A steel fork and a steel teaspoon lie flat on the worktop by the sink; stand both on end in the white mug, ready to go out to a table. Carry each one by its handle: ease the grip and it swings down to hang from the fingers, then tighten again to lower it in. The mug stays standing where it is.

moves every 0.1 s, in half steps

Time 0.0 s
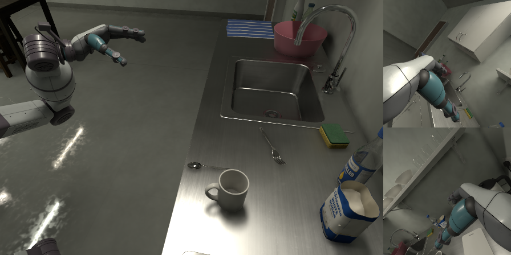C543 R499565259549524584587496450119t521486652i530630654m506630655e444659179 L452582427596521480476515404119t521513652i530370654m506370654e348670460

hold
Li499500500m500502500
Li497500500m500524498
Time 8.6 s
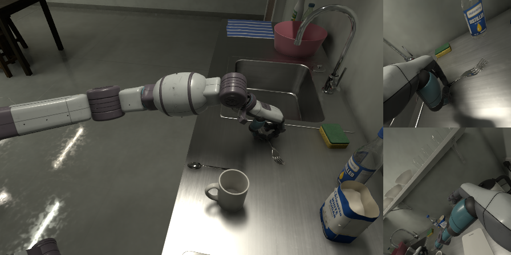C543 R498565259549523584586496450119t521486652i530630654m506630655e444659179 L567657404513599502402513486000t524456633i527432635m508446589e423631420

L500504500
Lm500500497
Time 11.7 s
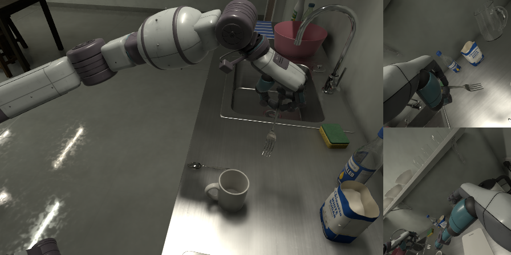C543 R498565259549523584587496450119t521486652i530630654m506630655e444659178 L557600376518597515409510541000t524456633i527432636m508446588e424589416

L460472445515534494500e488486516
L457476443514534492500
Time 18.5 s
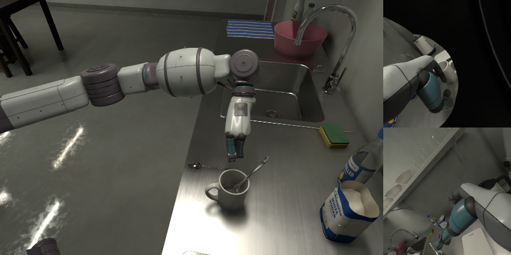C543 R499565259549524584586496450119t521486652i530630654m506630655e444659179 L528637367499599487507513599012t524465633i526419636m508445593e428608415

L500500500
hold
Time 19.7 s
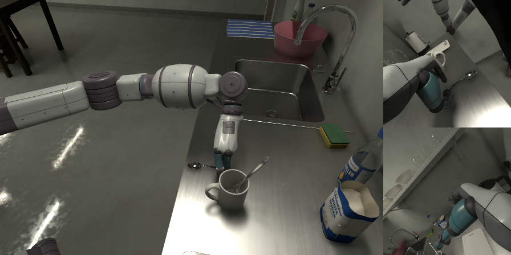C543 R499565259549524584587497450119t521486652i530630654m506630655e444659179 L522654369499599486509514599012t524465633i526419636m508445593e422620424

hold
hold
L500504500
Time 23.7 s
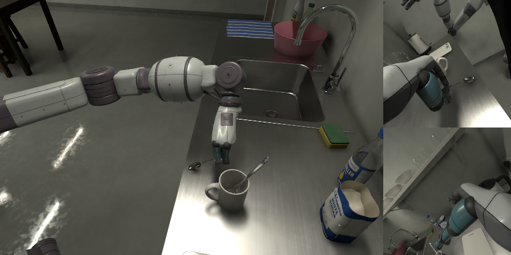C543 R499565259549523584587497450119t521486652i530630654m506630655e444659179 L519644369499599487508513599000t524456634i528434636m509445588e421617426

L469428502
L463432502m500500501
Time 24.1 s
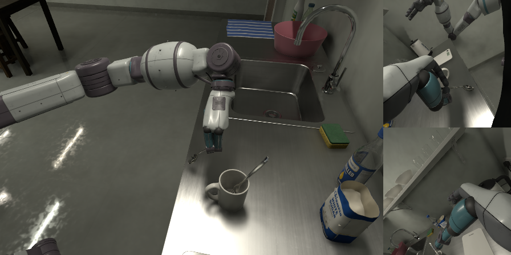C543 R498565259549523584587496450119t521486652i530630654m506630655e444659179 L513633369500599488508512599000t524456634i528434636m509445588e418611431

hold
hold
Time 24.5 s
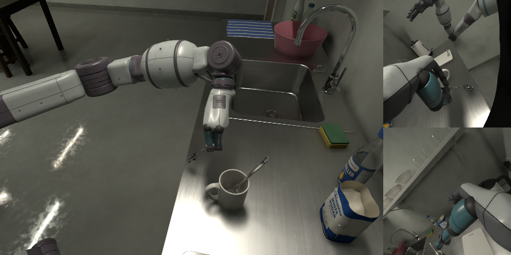C543 R499565259549524584587496450119t521486652i530630654m506630655e444659179 L513630369499599487508513599000t524456634i528434636m509445588e418610431

L511422478501498489500e502454491
L514414469502496479500e498452499
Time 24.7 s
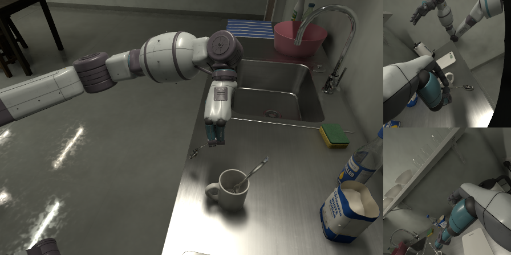C543 R499565259549524584587496450119t521486652i530630654m506630655e444659179 L514624368501599487507512599000t524456634i528434636m509445589e418606429

L519410457502496470500e496456499
L524420450501496466500e499464496
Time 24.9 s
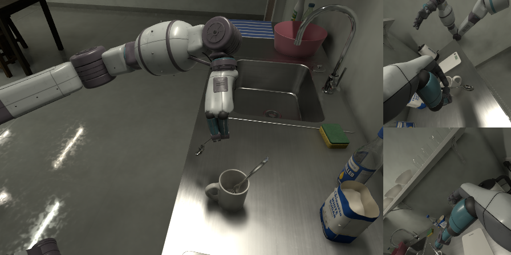C543 R498565259549523584586496450119t521486652i530630654m506630655e444659178 L517613362514598489507510599000t524456634i528434636m509445589e418601429

L529434440501496465500e502470493
L534448435500496463500e502480493
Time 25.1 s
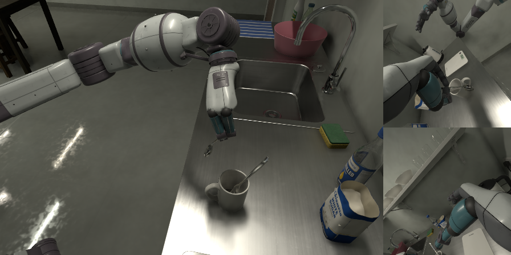C543 R498565259549524584587496450119t521486652i530630654m506630655e444659179 L521606356526596490507509599000t524456634i528434636m509445589e418597428

L533466433502498462500e501492496
L534480435500498463500e501500498
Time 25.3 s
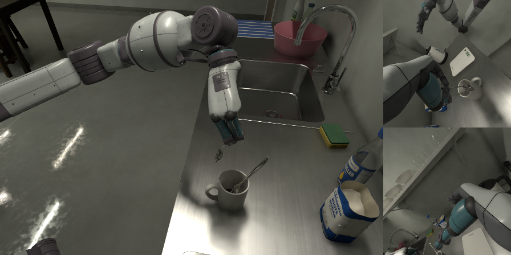C543 R498565259549523584587496450119t521486652i530630654m506630655e444659179 L524603351536593490507508599000t524456634i528434636m509445589e419596427

L528496445501498466500
L525502456500498471500
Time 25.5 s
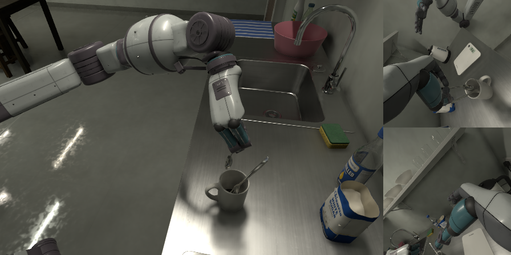C543 R499565259549523584586496450119t521486652i530630654m506630655e444659179 L528602345547588491507506600000t524456634i528434636m509445589e419596427

L516510469501498479500
L511510478500498485500
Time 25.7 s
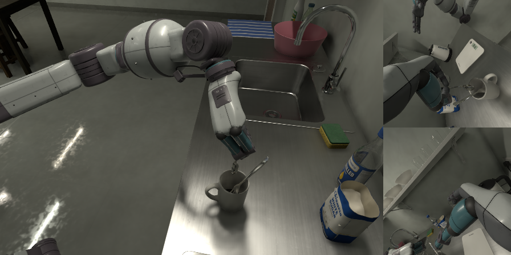C543 R498565259549523584587496450119t521486652i530630654m506630655e444659179 L530602341553584492507505600000t524456634i528434636m509445589e419597427

L505506488500500492500
hold
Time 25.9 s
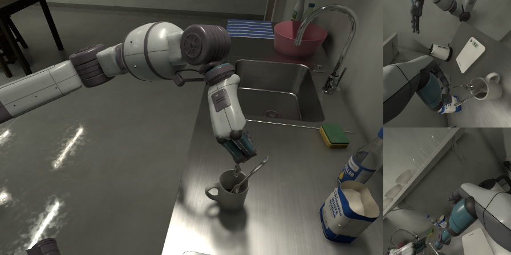C543 R499565259549523584586496450119t521486652i530630654m506630655e444659179 L531603340556582492507504600000t524456634i528434636m509445589e419598427

hold
hold
L501512496t501498499
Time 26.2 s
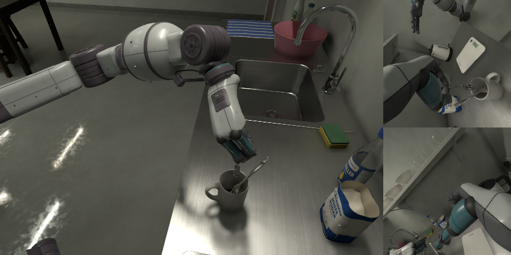C543 R498565259549523584586496450119t521486652i530630654m506630655e444659179 L531603340556582492507505600000t524456634i528434636m509445589e419599427

L502524491
L503542489
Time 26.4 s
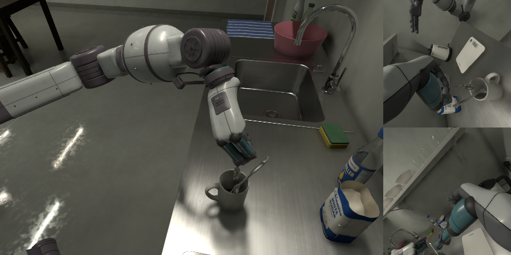C543 R498565259549523584586496450119t521486652i530630654m506630655e444659179 L531605339556582492507505600000t524456634i528434636m509445589e420600427

L502552491e501524504
L501560496499500502500e500526506
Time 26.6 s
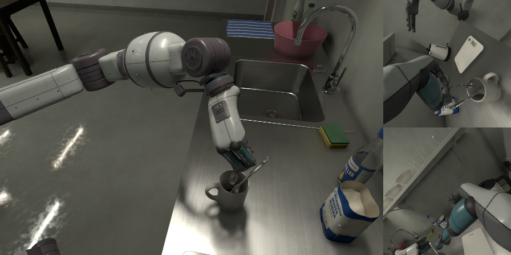C543 R499565259549523584587497450119t521486652i530630654m506630655e444659179 L531611338556582492507505600000t525456633i528434636m509445589e420603427

L499556498499500502500
L498560499501500504500
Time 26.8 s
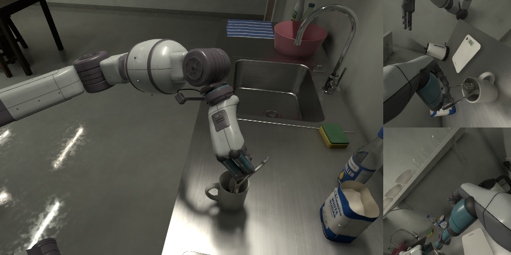C543 R498565259549524584586496450119t521486652i530630654m506630655e444659179 L531616338555583492507505600000t525456633i528434636m509445589e419606428

L497558497
L498550499501500502500
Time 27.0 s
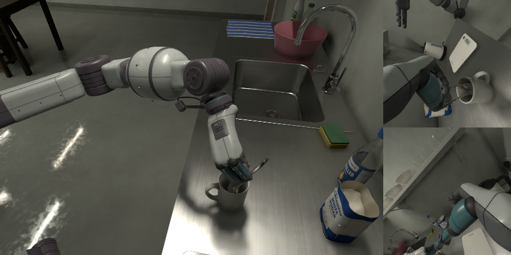C543 R499565259549523584586496450119t521486652i530630654m506630655e444659178 L531622337555583492507505600000t525456633i528434636m509445589e419609429

L498538499
L498528499e499510502
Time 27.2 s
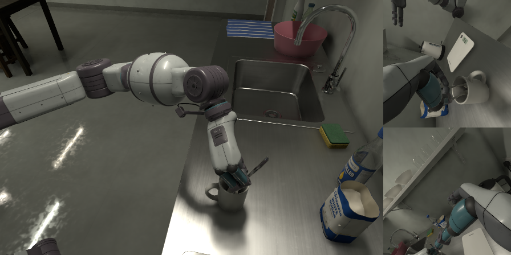C543 R499565259549524584587496450119t521486652i530630654m506630655e444659178 L531627337554584492507505600000t525456633i528434636m509445589e419612429

L498520499
L500510500
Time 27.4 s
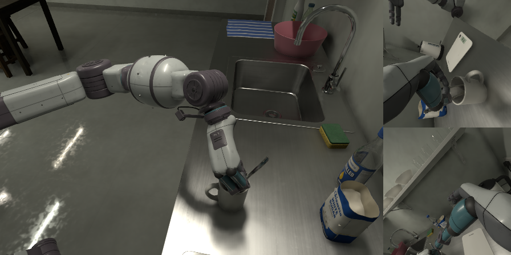C543 R499565259549523584587496450119t521486652i530630654m506630655e444659179 L530629337554584492507505600000t525456633i528434636m509445589e419612430

L500504500
hold
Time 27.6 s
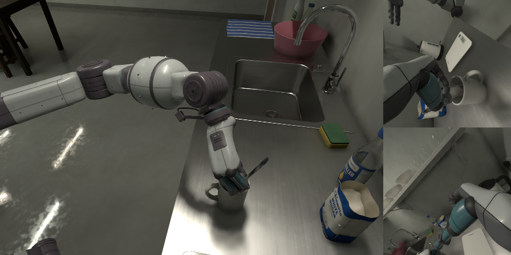C543 R498565259549523584587496450119t521486652i530630654m506630655e444659179 L530629337554584492507505600000t525456633i528434636m509445589e419613430

hold
Lt500499500
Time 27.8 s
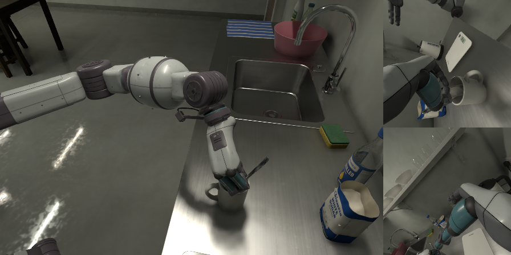C543 R499565259549523584586496450119t521486652i530630654m506630655e444659179 L530629337554584492507505600000t525456633i528434636m509445589e419613430

Li500501500
Lt500501500i500499500
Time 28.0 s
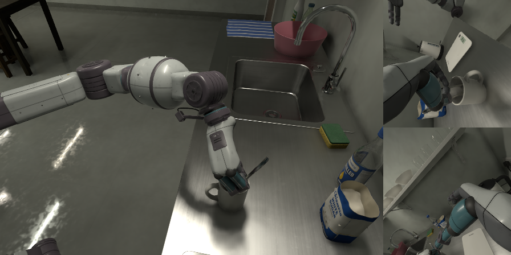C543 R498565259549523584586496450119t521486652i530630654m506630655e444659179 L530629337554584492507505600000t525456634i528434636m509445589e419613430

hold
Lt500502500i500498500
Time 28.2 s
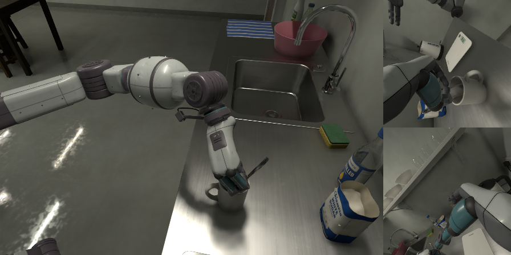C543 R499565259549523584586496450119t521486652i530630654m506630655e444659179 L530629337554584492507505600000t525457633i528434636m509445589e419613430

Lt500502500i500497500m500500501
Lt500505500i499492499m500500502
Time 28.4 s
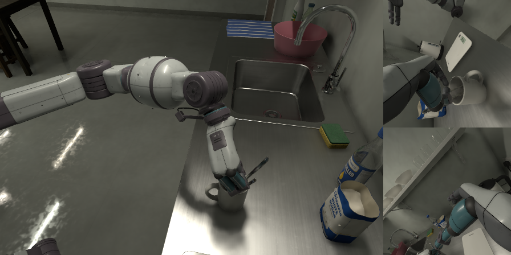C543 R498565259549523584586496450119t521486652i530630654m506630655e444659179 L530629337554584492507505600000t525458634i528432636m509445589e419613430

Lt500508500i499489499m500500503
Lt500509500i499489499m500500503
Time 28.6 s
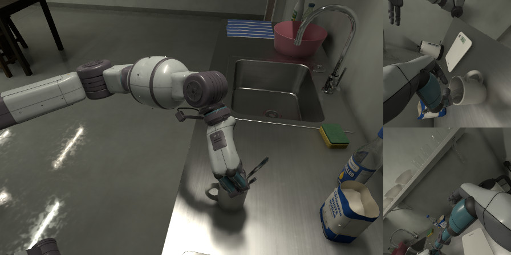C543 R499565259549523584586496450119t521486652i530630654m506630655e444659179 L530629337554584492507505600005t525461633i527426636m509445590e419613430

Li499493500
Lt499502500
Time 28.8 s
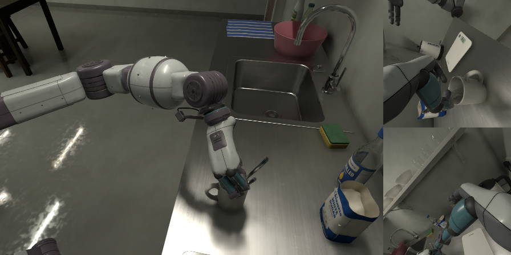C543 R498565259549523584586496450119t521486652i530630654m506630655e444659179 L530629337554584492507505600014t524467633i526420635m509445592e419613430

Lt500499500
Lt500498500
L498498501
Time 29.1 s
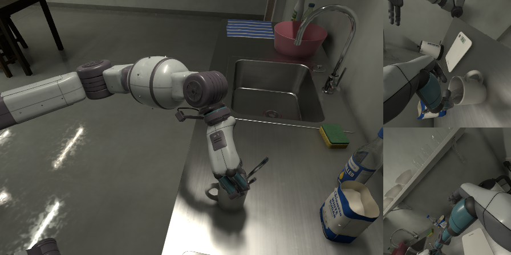C543 R499565259549523584586496450119t521486652i530630654m506630655e444659179 L530629337554584492507505600013t524466633i526419635m509445592e419613430

L498494501
L494486500
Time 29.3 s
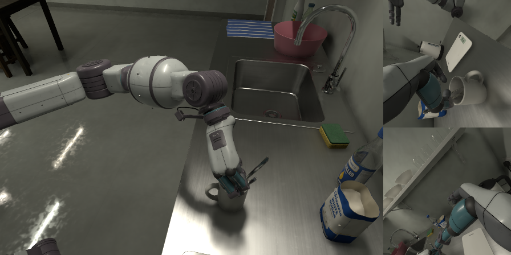C543 R499565259549523584586496450119t521486652i530630654m506630655e444659179 L530629337554584492507505600012t524465633i526419635m509445592e418612430

L488476501
L478460502
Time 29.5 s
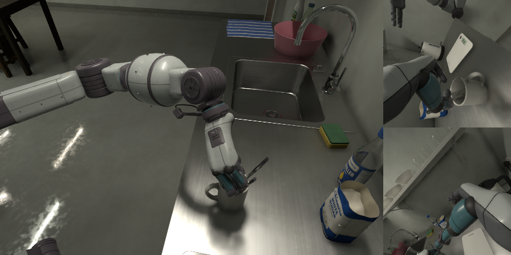C543 R499565259549523584587497450119t521486652i530630654m506630655e444659179 L529626337554584492507505600012t524465633i526419635m509445592e418611430

L468444503e486466516
L459426503e486454516
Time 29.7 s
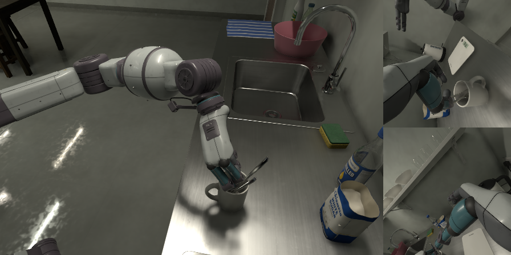C543 R499565259549523584587497450119t521486652i530630654m506630655e444659179 L525620337554583492507505600012t524465633i526419635m509445592e417608432

L453416503e482448517
L451410503
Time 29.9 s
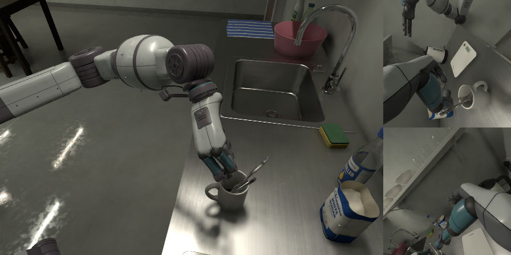C543 R499565259549523584587496450119t521486652i530630654m506630655e444659179 L520611338555583492507505600012t524465633i526419635m509445592e415603434

L454412504
L459428503
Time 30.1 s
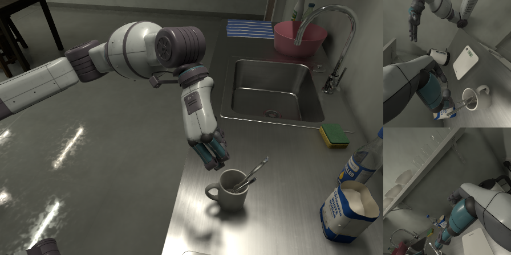C543 R498565259549523584587496450119t521486652i530630654m506630655e444659179 L516604338555583492507505600012t524465633i526419635m509445592e413599435

L469442502e488466508
L484468500e491474505
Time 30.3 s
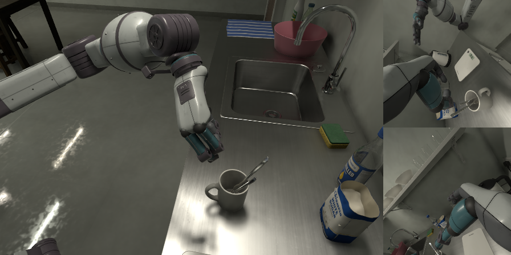C543 R498565259549523584587496450119t521486652i530630654m506630655e444659179 L512597338554583492507505600012t524465633i526419635m509445592e412595436

Le498492501
L500500500
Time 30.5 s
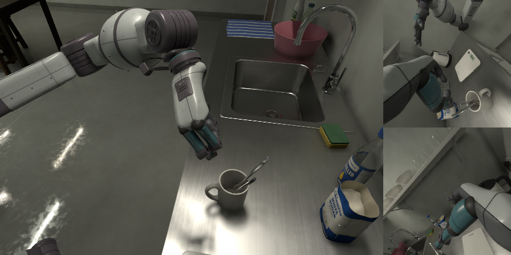C543 R498565259549523584586496450119t521486652i530630654m506630655e444659179 L512596338554584492507505600012t524465633i526419635m509445592e411594436

hold
hold
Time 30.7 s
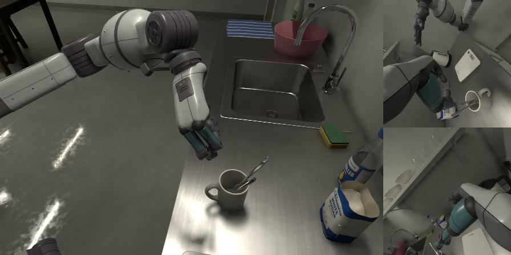C543 R499565259549523584586497450119t521486652i530630654m506630655e444659178 L512596338554584492507505600012t524465633i526419635m509445592e411594436

hold
hold
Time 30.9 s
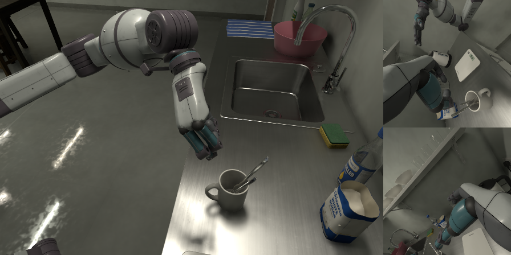C543 R498565259549523584587496450119t521486652i530630654m506630655e444659178 L512596338554584492507505600012t524465633i526419635m509445592e411594436

hold
hold
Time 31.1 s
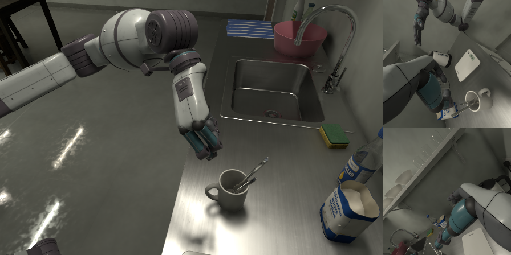C543 R499565259549523584586496450119t521486652i530630654m506630655e444659178 L512596338554584492507505600012t524465633i526419635m509445592e411594436

hold
hold
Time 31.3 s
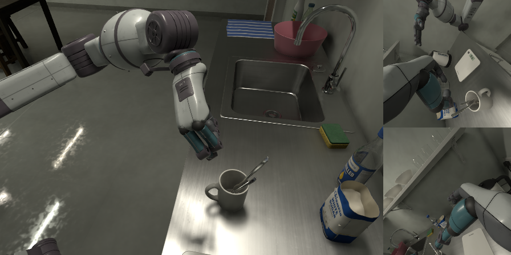C543 R499565259549523584587496450119t521486652i530630654m506630655e444659178 L512596338554584492507505600012t524465633i526419635m509445592e411594436

hold
hold
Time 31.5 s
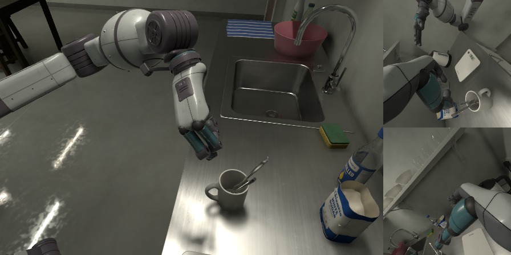C543 R498565259549523584587496450119t521486652i530630654m506630655e444659178 L512596338554584492507505600012t524465633i526419635m509445592e411594436

done
